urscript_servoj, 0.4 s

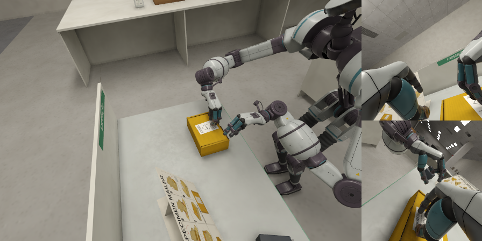R joints 78 38 -52 104 92 -68 -51, 674 -16 102, 12 20 -97, -14 97 18, 27, tips 20 34 153, 30 82 154, 5 82 154. L joints 45 36 -47 138 -40 -86 72, 636 144 158, 73 12 -67, -62 -29 -73, 23, tips 21 -28 153, 22 -88 155, 8 -54 93. Torso joints 429. Base. Camera 913 740 904, -5 -70 -71, -98 15 -8
servoj([1.3629, 0.6644, -0.9068, 1.8077, 1.6002, -1.1788, -0.8879]) # right
rq_move(196) # right
set_thumb([0.020, 0.034, 0.153]) # right
set_index([0.030, 0.082, 0.154]) # right
set_middle([0.005, 0.082, 0.154]) # right
servoj([0.7931, 0.6332, -0.8204, 2.4034, -0.6997, -1.5096, 1.2555]) # left
rq_move(206) # left
set_thumb([0.021, -0.028, 0.153]) # left
set_index([0.022, -0.088, 0.155]) # left
set_middle([0.008, -0.054, 0.093]) # left
set_torso([0.429])
set_base([0.000, 0.000, 0.0000])

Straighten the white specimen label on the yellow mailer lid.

servoj([1.3989, 0.6523, -0.9317, 1.8121, 1.5668, -1.2137, -0.8288]) # right
rq_move(200) # right
set_thumb([0.023, 0.036, 0.154]) # right
servoj([0.7930, 0.6345, -0.8194, 2.4042, -0.6983, -1.5092, 1.2558]) # left
rq_move(205) # left
set_thumb([0.021, -0.027, 0.153]) # left
set_base([0.000, 0.000, -0.0002])
